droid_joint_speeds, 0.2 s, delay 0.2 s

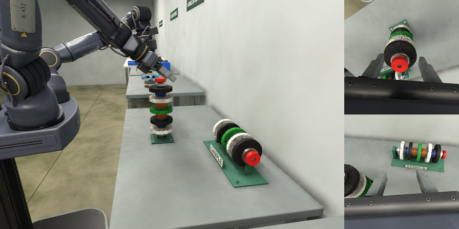R joints 29 16 44 125 72 -31 93, 512 -189 343, 77 2 -64, 3 -100 0, 60. L joints 18 62 84 85 106 -97 -159, 502 45 355, 11 -10 -99, 67 74 0, 70. Torso joints 567. Base. Camera 247 -937 467, 33 89 -32, 94 -35 0

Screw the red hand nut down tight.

[0.00, 0.01, 0.00, -0.01, 0.00, 0.00, 0.00, 0.45, 0.62, -0.12, 0.43, 0.58, 0.05, 0.26, 0.08, 0.36, 0.000, 0.000, 0.000, 0.00]
